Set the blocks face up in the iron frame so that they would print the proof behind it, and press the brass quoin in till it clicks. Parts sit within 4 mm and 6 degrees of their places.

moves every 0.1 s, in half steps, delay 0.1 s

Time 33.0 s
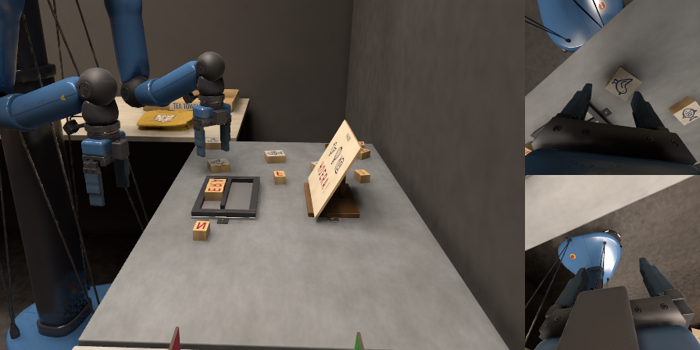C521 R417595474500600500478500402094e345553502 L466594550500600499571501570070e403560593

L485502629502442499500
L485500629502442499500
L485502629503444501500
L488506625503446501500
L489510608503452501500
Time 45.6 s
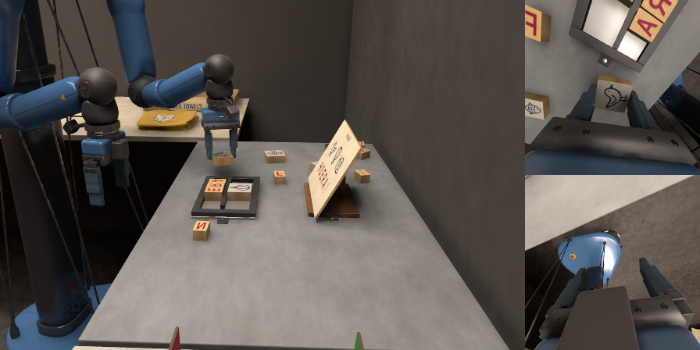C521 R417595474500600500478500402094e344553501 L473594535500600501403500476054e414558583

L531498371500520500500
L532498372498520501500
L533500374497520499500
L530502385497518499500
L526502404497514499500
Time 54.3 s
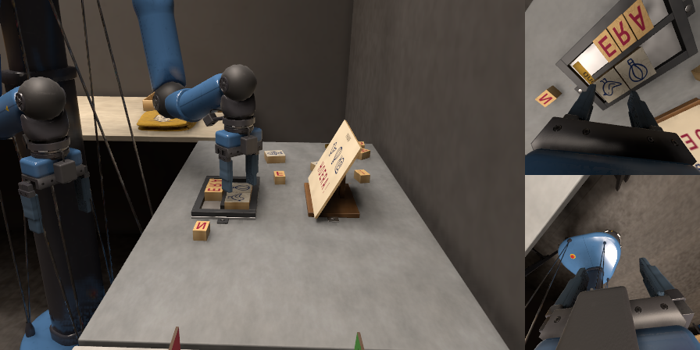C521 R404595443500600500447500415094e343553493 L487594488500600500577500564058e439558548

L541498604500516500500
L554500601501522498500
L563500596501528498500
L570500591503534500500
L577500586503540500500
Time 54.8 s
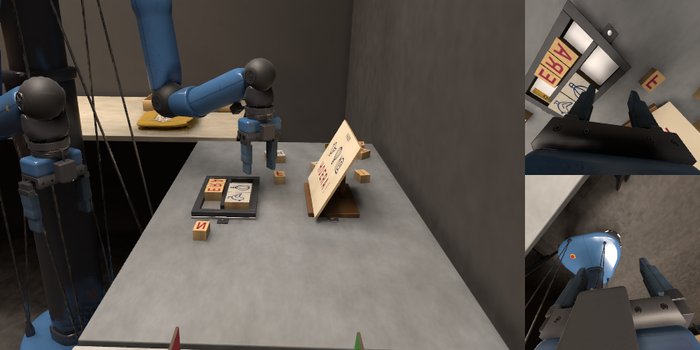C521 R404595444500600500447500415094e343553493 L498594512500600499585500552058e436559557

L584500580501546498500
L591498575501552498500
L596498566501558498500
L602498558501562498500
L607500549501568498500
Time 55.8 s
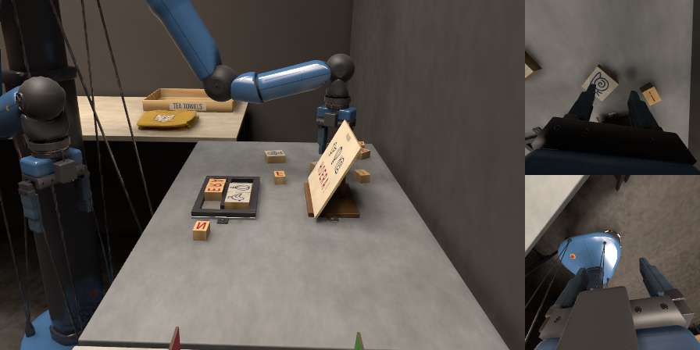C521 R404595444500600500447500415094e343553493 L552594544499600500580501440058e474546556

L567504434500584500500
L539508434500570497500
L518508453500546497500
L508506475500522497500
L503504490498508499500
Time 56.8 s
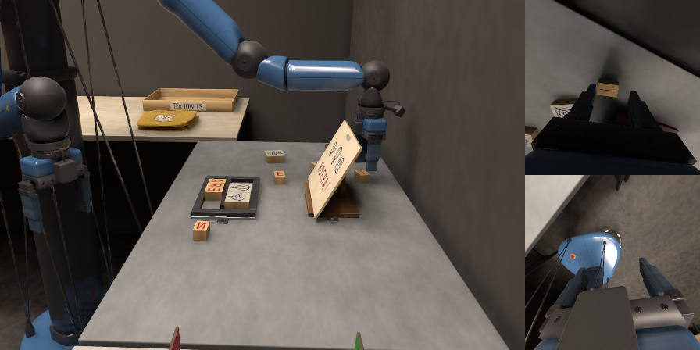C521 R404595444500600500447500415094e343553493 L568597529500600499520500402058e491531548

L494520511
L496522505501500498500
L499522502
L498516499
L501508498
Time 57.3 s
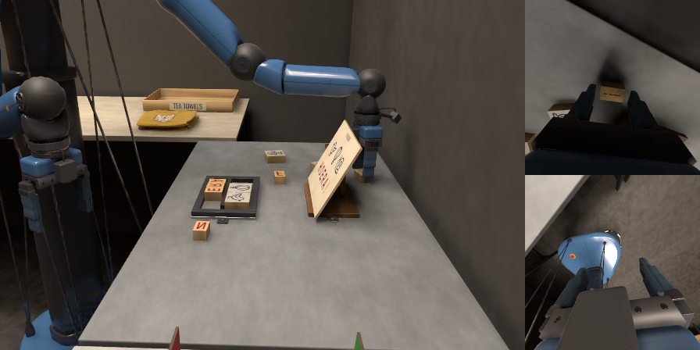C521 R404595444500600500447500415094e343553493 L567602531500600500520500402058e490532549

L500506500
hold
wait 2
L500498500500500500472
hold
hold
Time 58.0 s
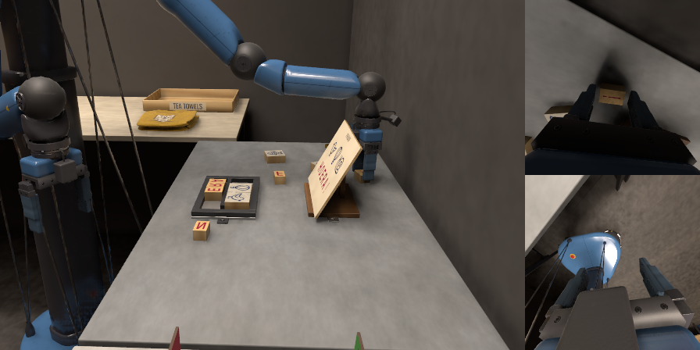C521 R404595444500600500447500415094e343553493 L567604531500600500520500402058e490532549

hold
hold
hold
L500494500
L500484500
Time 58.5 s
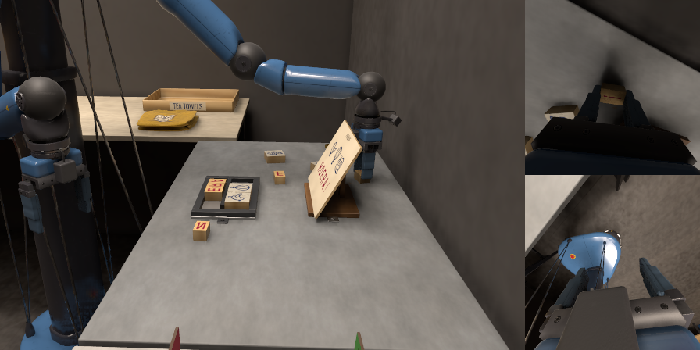C521 R404595444500600500447500415094e343553493 L567604531500600500520500402041e490532549

L498472506500498500500
L497462516500496500500
L487462538502492501500
L468470567500484503500
L437484573499474502500
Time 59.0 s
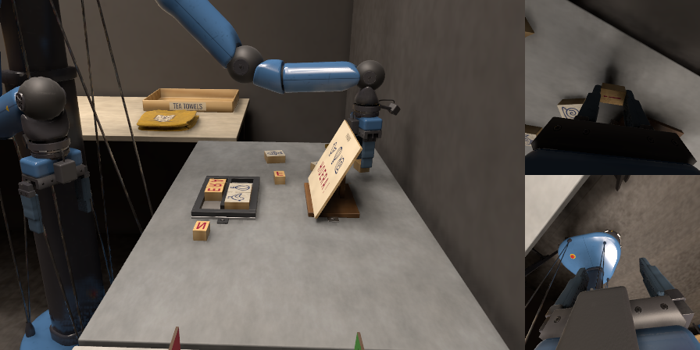C521 R404595444500600500447500415094e343553493 L566596535501600500523500403040e487535551

L403494555500468500500
L377498526502466501500
L369500498502464501500
L370500478500460503500
L372502467499458502500
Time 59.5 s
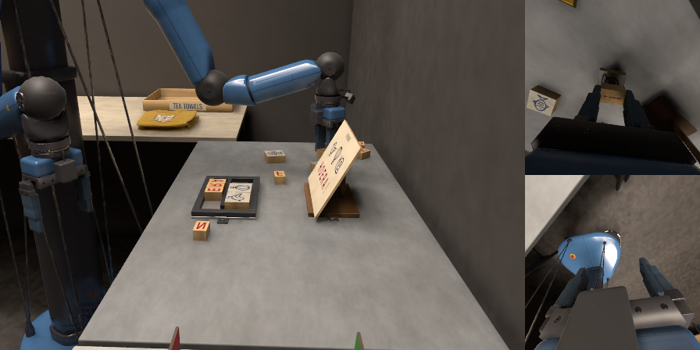C521 R404595444500600500447500415094e343553493 L540594546501600500550500414040e462552558

L374502458499456502500
L375502454500454503500
L376502450500450503500
L378502446499448502500
L380502445499446502500
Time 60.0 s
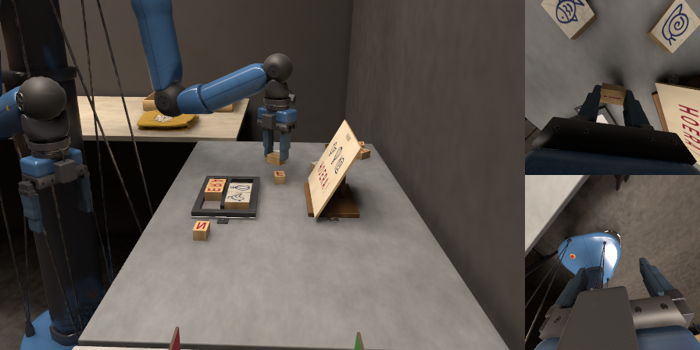C521 R404595444500600500447500415094e343553493 L506594535500600500582500442040e434560561

L382502442499444502500
L394502446499446502500
L410504455499454502500
L436504468499466502500
L464504481499480502500
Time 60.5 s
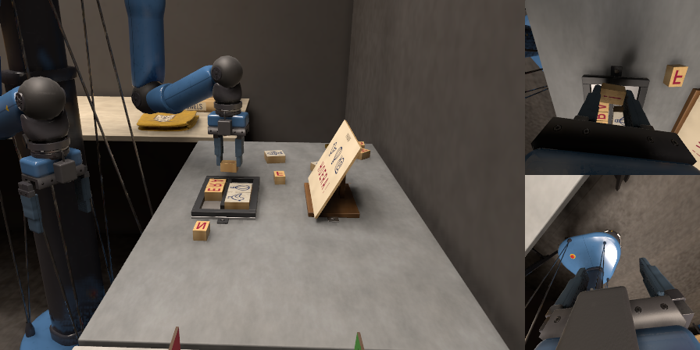C521 R404595444500600500447500415094e343553493 L477594521501600500599499487040e418559570

L486504491499492502500
L495506496
L498506499
L500504500
hold
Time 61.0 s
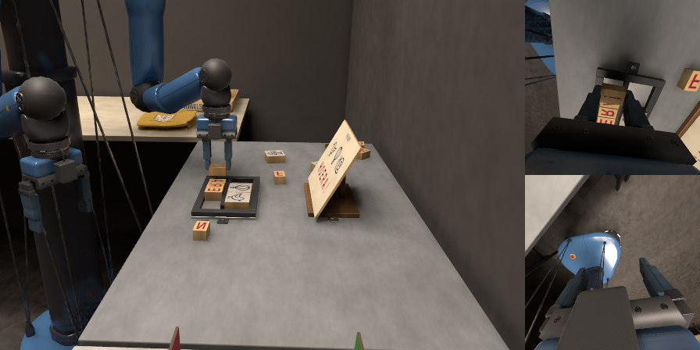C521 R404595444500600500447500415094e343553493 L472595519500600500600500496040e417559572

hold
L501508498
L501514498
L501518498
L501520498
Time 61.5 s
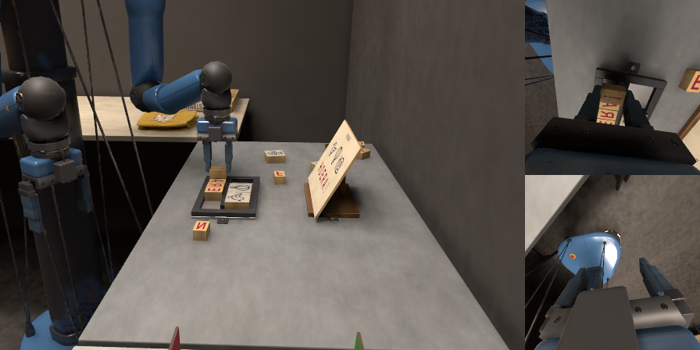C521 R404595444500600500447500415094e343553493 L472597518500600500600500496040e417559573

L500520500
L500518500
L499514502
L500508500
hold
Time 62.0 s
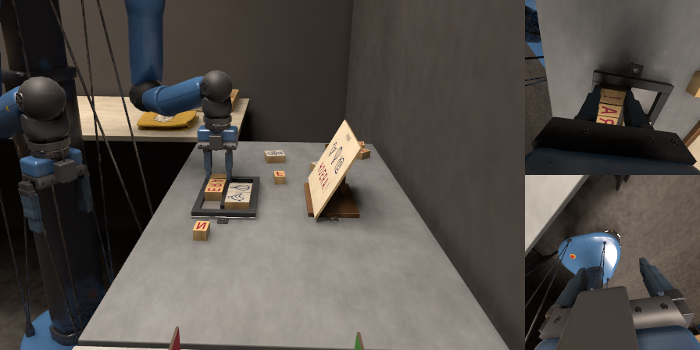C521 R404595444500600500447500415094e343553493 L472602518500600500600500496040e416559573

hold
L500500500
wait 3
L500500500500500500517
hold
hold
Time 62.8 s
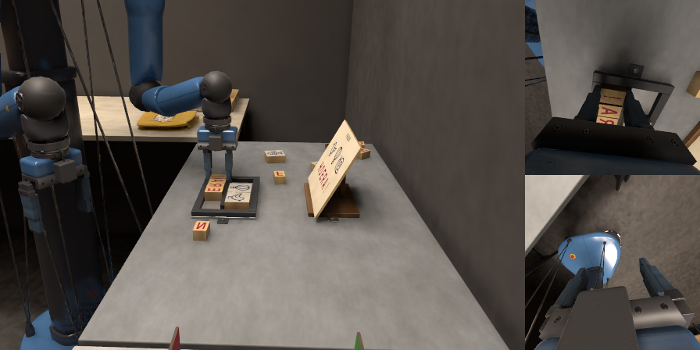C521 R404595444500600500447500415094e343553493 L472602518500600500600500496040e416559573

hold
hold
hold
L500496500
L500488500
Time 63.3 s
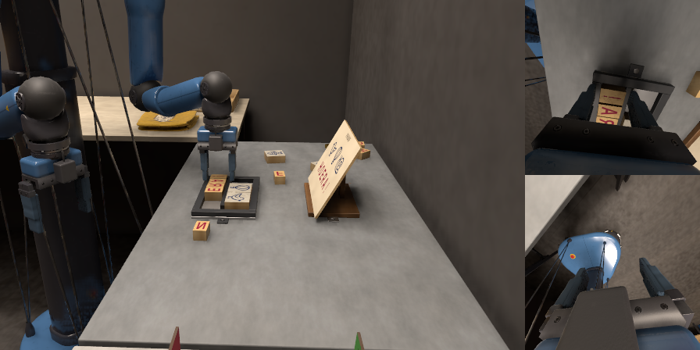C521 R404595444500600500447500415094e343553493 L472602518500600500600500496057e416559573

L500476503500498500500
L501466508500490500500
L509466520502474501500
L527474543502448501500
L545486558498424499500
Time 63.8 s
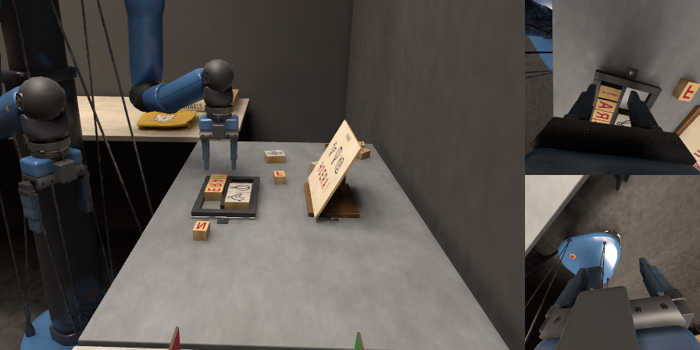C521 R404595444500600500447500415094e343553493 L474595522500600500599500511057e417559572

L560496562495410496500
L571498561492402494500
L579500558492402491500
L582500557495402491500
L584500556496402492500
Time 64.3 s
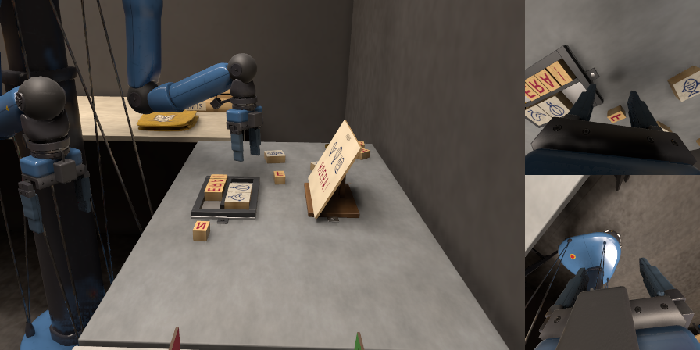C521 R404595444500600500447500415094e343553493 L490594537505600496563500578057e416559568

L584500556498402493500
L584500556501402498500
L582500555502404501500
L580500553500404503500
L579500552499404504500
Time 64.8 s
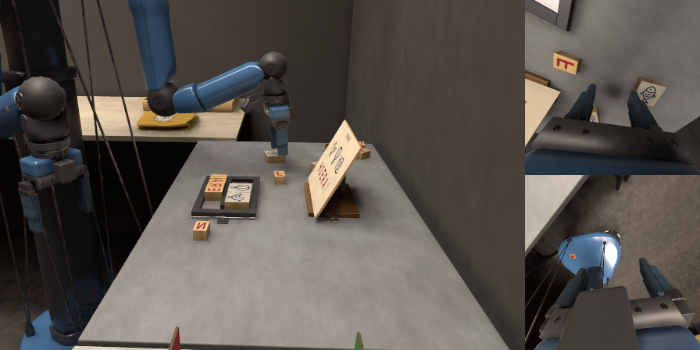C521 R404595444500600500447500415094e343553493 L512594552509600502476500597057e431560563

L579498552496404505500
L579498549495406503500
L579498549495406503500
L579498549492406504500
L580500548489406501500
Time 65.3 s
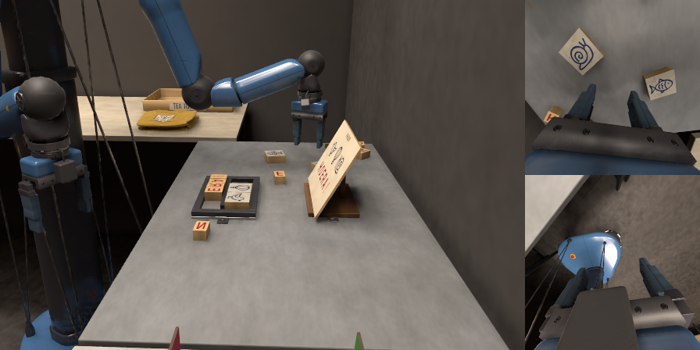C521 R404595444500600500447500415094e343553493 L536594567501600502405500532057e455555564

L581500546486408499500
L581498546483408496500
L583496547478408492500
L586498550477408487500
L586498550481408482500
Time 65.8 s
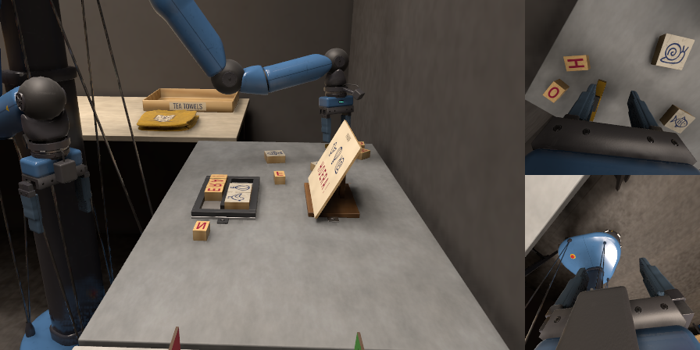C521 R404595444500600500447500415094e343553493 L559594581507599488415500447057e475545572

L585500552484410479500
L579502552488416480500
L566506546494430485500
L549508535498448490500
L528510520501468493500
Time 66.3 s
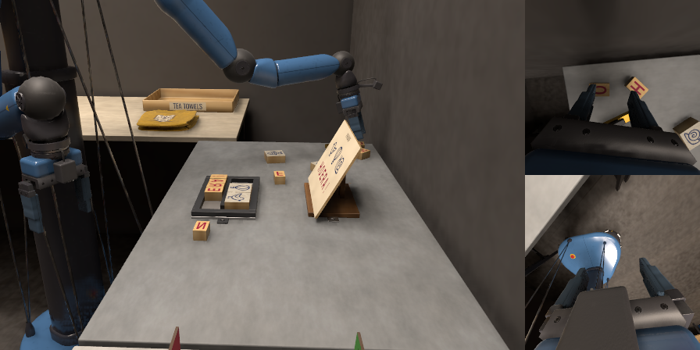C521 R404595444500600500447500415094e343553493 L579595594531595491474499403057e483539578

L512508507501486496500
hold
L502500501
hold
L500500500500500500500
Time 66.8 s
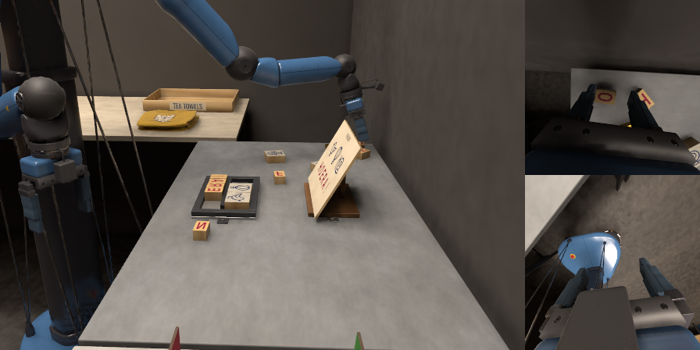C521 R404595444500600500447500415094e343553493 L582596596534594495484500401057e485537579

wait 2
L497498503
L495498506500498503500
L490498512501498506500
L487498515502498507500
L490500512501498506500
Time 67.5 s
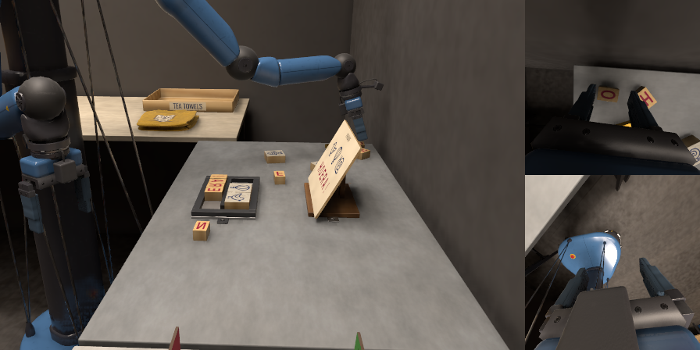C521 R404595444500600500447500415094e343553493 L580596598531595495485500401057e485537579

L495500506500498503500
L497502500
L498502499
hold
hold
L500508500
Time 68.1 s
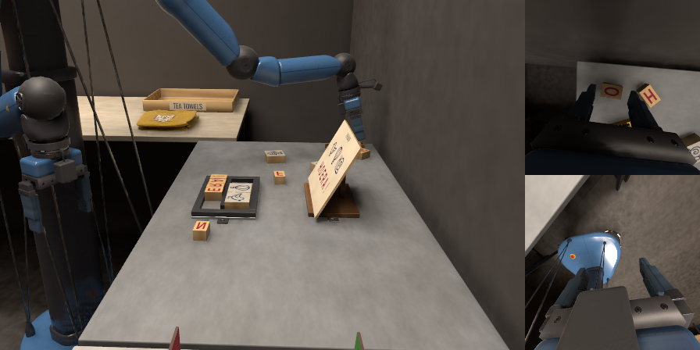C521 R404595444500600500447500415094e343553493 L579596599529595496487500401057e485537580

L500516500
L500520500
L500522500
L498520499
L498516499
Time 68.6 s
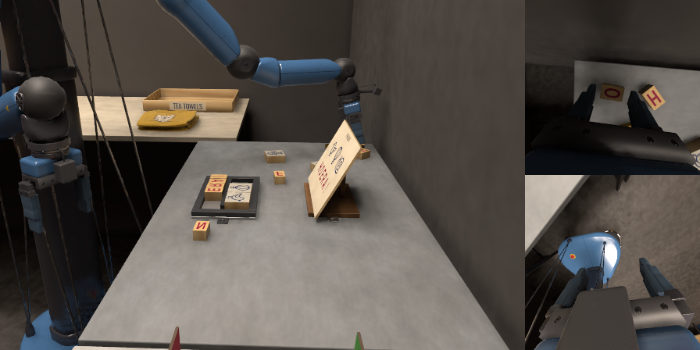C521 R404595444500600500447500415094e343553493 L579601599529595496487500401057e485536580

L500510500
L500504500
hold
hold
hold
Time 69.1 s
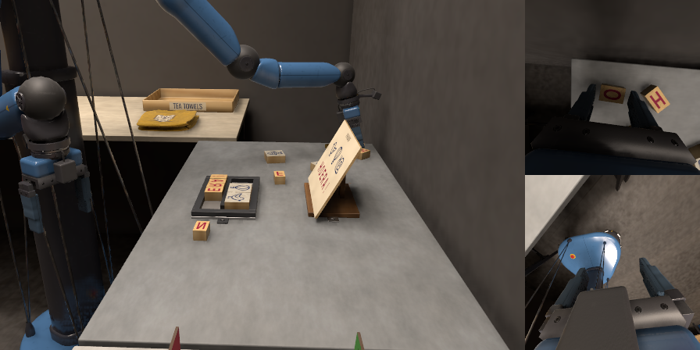C521 R404595444500600500447500415094e343553493 L579603599529595496487500401057e485536580

L500500500500500500472
hold
hold
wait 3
L500492500
L499482502
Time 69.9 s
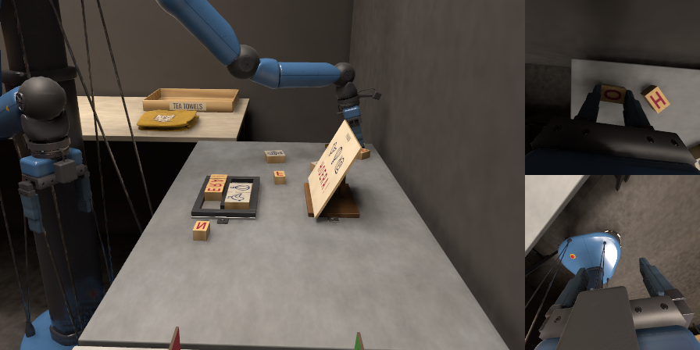C521 R404595444500600500447500415094e343553493 L579604599529595496487500401041e486536580

L495472496
L489462488500504500500
L471462469500512500500
L448470444500522500500
L426484423499528502500
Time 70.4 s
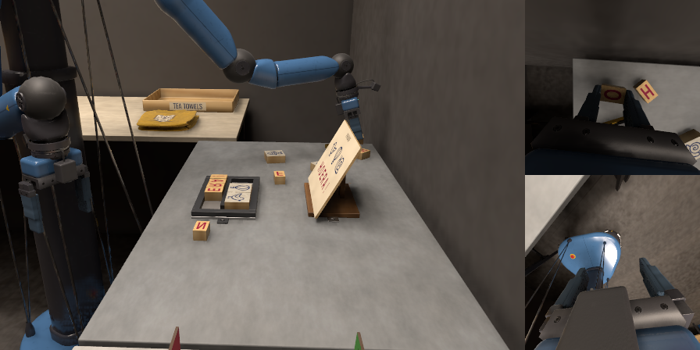C521 R404595444500600500447500415094e343553493 L576596596530595495483500402040e481540578

L413494410499534502500
L408500404500536500500
L407502402500538500500
L407500402499538502500
L408500404499538502500
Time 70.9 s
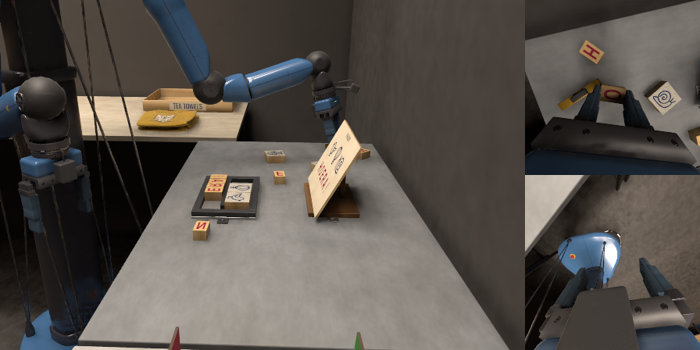C521 R404595444500600500447500415094e343553493 L553593572527595487453501411040e460553568

L408502404499536502500
L407502402499536502500
L405502404499538502500
L405502404499538502500
L405502404499538502500
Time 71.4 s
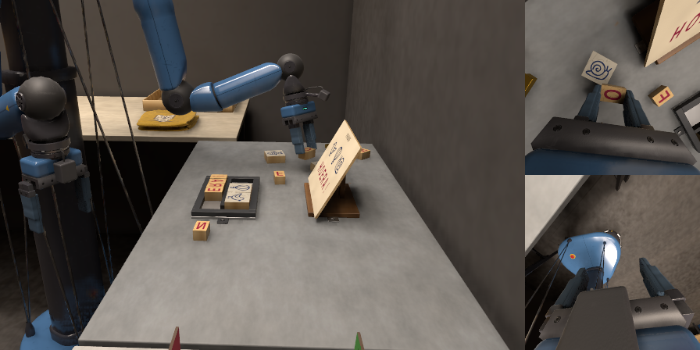C521 R404595444500600500447500415094e343553493 L528593546520596479426501432040e440559563

L405500404499536502500
L407500405499536502500
L405502404499538502500
L405502404499538502500
L407500402498536499500
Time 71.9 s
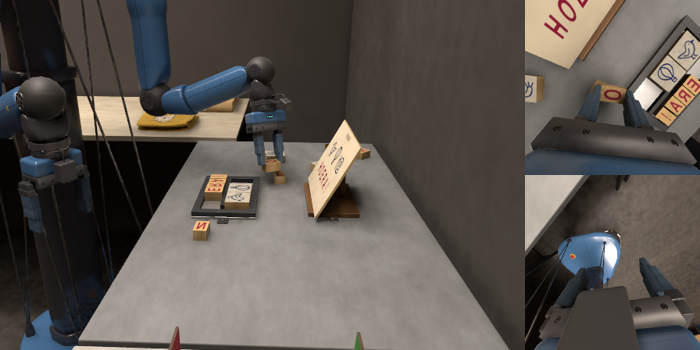C521 R404595444500600500447500415094e343553493 L503593521511596473408500461040e425560564

L407500405497536500500
L406502407499538502500
L415502414499534502500
L429502429499528502500
L450502448499520502500
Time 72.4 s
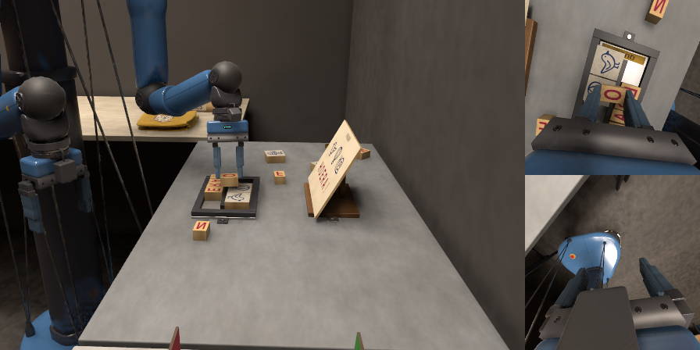C521 R404595444500600500447500415094e343553493 L478594496503596471400501494040e423560567

L473502470499510502500
L487502487499504502500
L495504496
L500506500
hold
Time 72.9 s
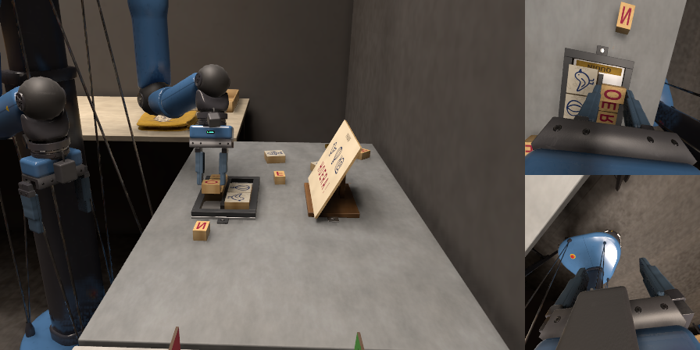C521 R404595444500600500447500415094e343553493 L471594488499596470400500503040e424560566

L500502500
hold
hold
hold
L500506500
L501514498
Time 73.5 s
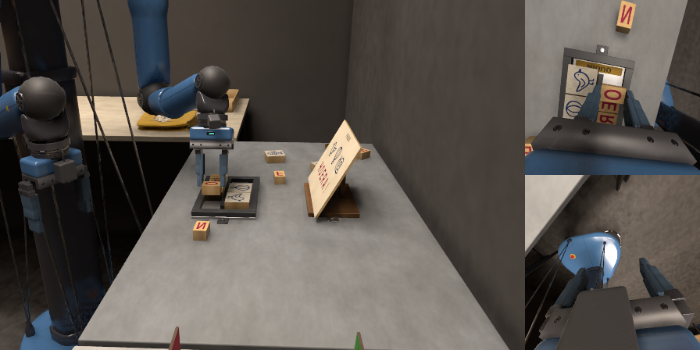C521 R404595444500600500447500415094e343553493 L471595488499596470400500503040e424560566

L500518500
L500518500
L500520500
L500518500
L500514500
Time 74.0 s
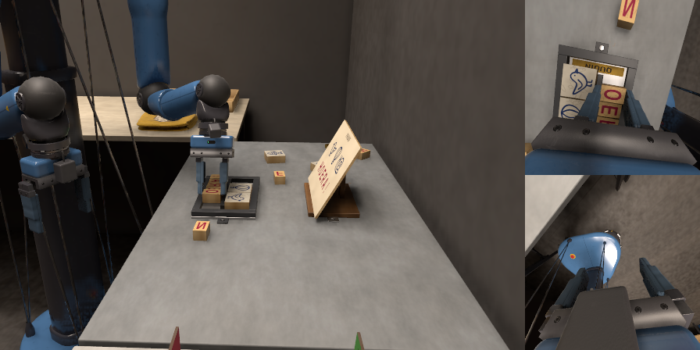C521 R404595444500600500447500415094e343553493 L471600488499596470400500503040e423560567

L500510500
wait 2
L499500502500500500510
L499500502500500500503
L500498500
L500490500
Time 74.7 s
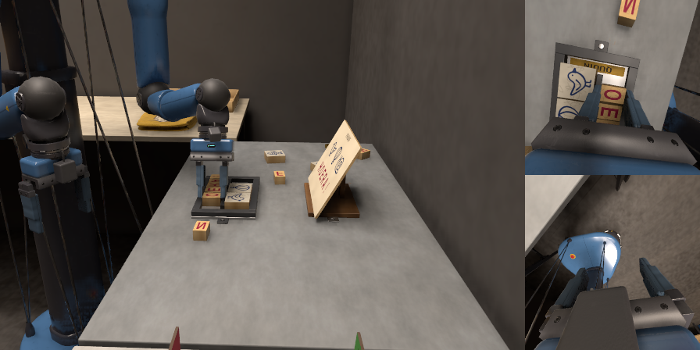C521 R404595444500600500447500415094e343553493 L471602488499595470400500503040e423560568

L502478501
L503466503
L508462506
L528472523500494500500
L552484543500490500500
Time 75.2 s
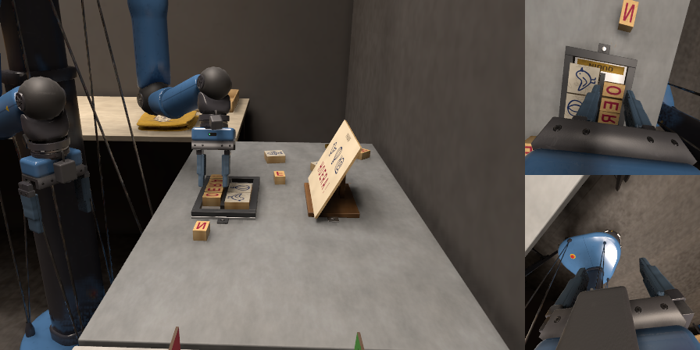C521 R404595444500600500447500415094e343553493 L472596489499595470400500503043e424560567

L576494565500486500500
L594498580500480500500
L604500588503478500500
L608500589503480500500
L607500588501480498500
